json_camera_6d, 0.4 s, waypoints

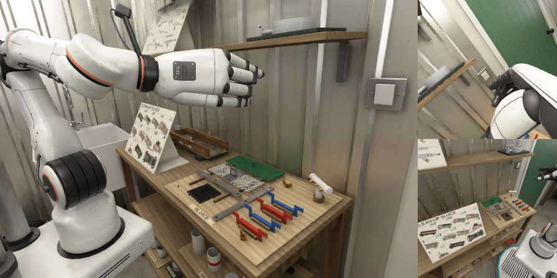R 37 -143 558, 41 -3 91, 91 0 -41, 118, tips 21 -16 175, 25 148 177, 6 99 165, -17 106 170, -38 125 154. Base. Camera 483, -7 -94 -33
{"arm": {"position": [0.037, -0.143, 0.558], "rotation": [-0.009, -1.000, -0.025, 0.911, 0.002, -0.412], "gripper": 0.118, "thumb": [0.021, -0.016, 0.175], "index": [0.025, 0.148, 0.177], "middle": [0.006, 0.099, 0.165], "ring": [-0.017, 0.106, 0.170], "little": [-0.038, 0.125, 0.154]}, "base": [0.000, 0.000, 0.000]}

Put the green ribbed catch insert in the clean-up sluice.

{"arm": {"position": [0.037, -0.143, 0.558], "rotation": [-0.009, -1.000, -0.025, 0.911, 0.002, -0.412], "gripper": 0.097, "thumb": [0.021, -0.015, 0.175], "index": [0.022, 0.148, 0.176], "middle": [0.009, 0.062, 0.109], "ring": [-0.015, 0.057, 0.096], "little": [-0.030, 0.054, 0.090]}, "base": [0.000, 0.000, 0.000]}
